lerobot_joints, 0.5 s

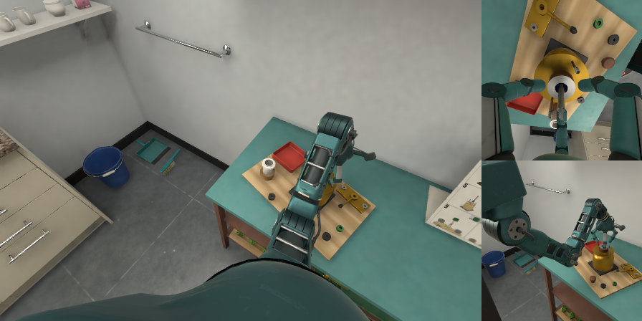R joints 7 38 99 -17 -99 -162, 579 -90 169, 0 0 -100, -84 55 0, 58, tips 0 -37 143, 32 19 143, -32 18 143. Torso joints 650. Base. Camera 101 26 738, 58 22 -78, 35 -93 0
{"j1.pos": 6.7, "j2.pos": 37.7, "j3.pos": 98.5, "j4.pos": -16.7, "j5.pos": -99.0, "j6.pos": -161.8, "grip.pos": 39, "thumb_x.pos": 0.0, "thumb_y.pos": -37.2, "thumb_z.pos": 143.1, "index_x.pos": 32.3, "index_y.pos": 18.7, "index_z.pos": 143.0, "middle_x.pos": -32.0, "middle_y.pos": 18.5, "middle_z.pos": 143.1, "t1.pos": 650.1, "forward.pos": 0.0, "left.pos": 0.0, "turn_left.pos": 0.0}

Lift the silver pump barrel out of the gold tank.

{"j1.pos": 6.7, "j2.pos": 35.7, "j3.pos": 97.1, "j4.pos": -16.6, "j5.pos": -95.8, "j6.pos": -160.9, "grip.pos": 39, "thumb_x.pos": 0.0, "thumb_y.pos": -36.9, "thumb_z.pos": 142.9, "index_x.pos": 32.4, "index_y.pos": 19.1, "index_z.pos": 143.1, "middle_x.pos": -32.1, "middle_y.pos": 18.9, "middle_z.pos": 143.2, "t1.pos": 650.1, "forward.pos": 0.0, "left.pos": 0.0, "turn_left.pos": 0.0}
